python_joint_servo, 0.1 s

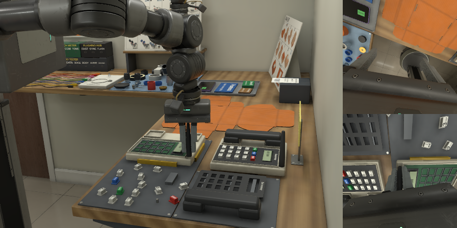R joints 96 15 -112 81 -71 9 63, 580 -154 853, 0 0 -100, -100 -6 0, 13. L joints -46 135 44 106 -71 25 143, 494 396 1029, 0 0 -100, 0 -100 0, 110. Torso joints 698. Base. Camera 691 -1047 1240, -16 94 -31, 99 15 -5
right.servo_j([1.670, 0.271, -1.949, 1.416, -1.234, 0.148, 1.092])
right.gripper.move(0.013)
left.servo_j([-0.802, 2.349, 0.776, 1.852, -1.240, 0.437, 2.492])
left.gripper.move(0.110)
torso.move(0.698)
base.move(0.000, 0.000, 0.000)

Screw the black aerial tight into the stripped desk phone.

right.servo_j([1.658, 0.271, -1.938, 1.412, -1.241, 0.136, 1.597])
right.gripper.move(0.009)
left.servo_j([-0.808, 2.348, 0.776, 1.853, -1.235, 0.430, 2.494])
torso.move(0.701)
